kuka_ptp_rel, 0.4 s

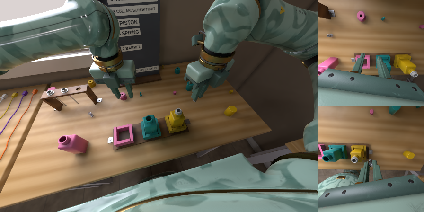R joints 103 53 -73 135 -122 129 24, 349 -199 178, 0 -1 -100, 25 -97 1, 12. L joints 106 21 -85 106 136 -116 -69, 433 38 156, 0 -2 -100, -24 -97 2, 35. Torso joints 281. Base. Camera 159 -18 445, 55 -14 -82, -25 -97 0

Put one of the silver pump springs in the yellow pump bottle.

R: PTP_REL {A1 -2.21, A2 -9.43, A3 1.19, A4 2.52, A5 -0.62, A6 -0.25, A7 11.86}
R: GRIP(9.2)
L: PTP_REL {A1 -2.54, A2 12.85, A3 2.36, A4 -2.90, A5 0.23, A6 -4.67, A7 -13.17}
